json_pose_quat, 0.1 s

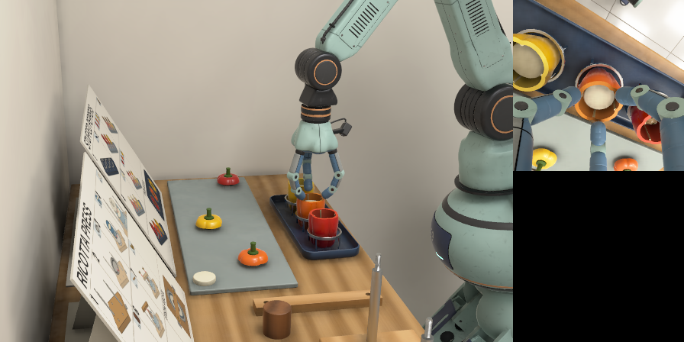R 354 110 86, 0 1 -100, -17 99 1, 42, tips 0 -29 147, 25 15 146, -25 14 147. Camera 482 1495 616, -1 -94 -33, -100 0 2
{"arm": {"position": [0.354, 0.110, 0.086], "rotation": [0.002, -0.086, 0.996, 0.004], "gripper": 0.042, "thumb": [0.000, -0.029, 0.147], "index": [0.025, 0.015, 0.146], "middle": [-0.025, 0.014, 0.147]}}

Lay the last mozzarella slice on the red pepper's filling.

{"arm": {"position": [0.355, 0.111, 0.089], "gripper": 0.045, "thumb": [0.000, -0.032, 0.147], "index": [0.028, 0.016, 0.147], "middle": [-0.028, 0.016, 0.147]}}
